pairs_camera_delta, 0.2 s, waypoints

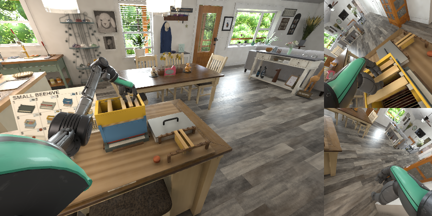R 536 122 89, 0 85 53, 52 -45 72, 34, tips 15 22 124, 21 72 125, 4 72 125, -13 72 122, -27 74 109. L -182 -45 715, 1 84 54, -93 21 -31, 16, tips 15 -31 124, 24 -62 126, 7 -63 125, -11 -43 56, -22 -42 51. Base. Head 31 32. Camera 1502, 0 -85 -53

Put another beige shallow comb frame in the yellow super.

R: position x=+0 y=+0 z=+0 grip=-1 thumb thumb_x=+0 thumb_y=+0 thumb_z=+0 middle middle_x=+0 middle_y=+0 middle_z=+0 ring ring_x=+0 ring_y=-1 ring_z=+0 little little_x=+0 little_y=+0 little_z=+0 | L: position x=+0 y=+0 z=+0 grip=-15 thumb thumb_x=+0 thumb_y=-2 thumb_z=-1 index index_x=+0 index_y=+2 index_z=+0 middle middle_x=+0 middle_y=+1 middle_z=+0 ring ring_x=+0 ring_y=+0 ring_z=+0 little little_x=+0 little_y=+0 little_z=+0 | base forward=+0 left=+0 turn_left=+0.0 | head pan=-0.1 tilt=+0.0
